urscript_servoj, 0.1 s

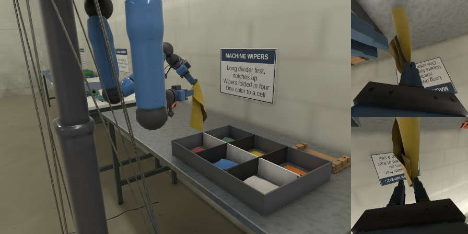R joints -59 -6 98 -83 -38 80, 454 135 261, 93 35 -5, -35 93 -5, 26. L joints -7 -3 133 -5 -88 -23, 512 182 304, 67 0 -74, 35 88 31, 2. Torso joints 815. Base. Camera -247 -909 512, 49 82 -29, 85 -52 -5
servoj([-1.0227, -0.1033, 1.7185, -1.4402, -0.6680, 1.3894]) # right
rq_move(185) # right
servoj([-0.1206, -0.0556, 2.3211, -0.0821, -1.5352, -0.3942]) # left
rq_move(248) # left
set_torso([0.815])
set_base([0.000, 0.000, 0.0000])

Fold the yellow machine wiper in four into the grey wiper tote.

servoj([-1.0252, -0.0475, 1.6635, -1.4375, -0.7249, 1.3636]) # right
servoj([-0.1211, -0.0558, 2.3215, -0.0821, -1.5349, -0.3927]) # left
rq_move(253) # left
set_base([0.000, 0.000, 0.0001])
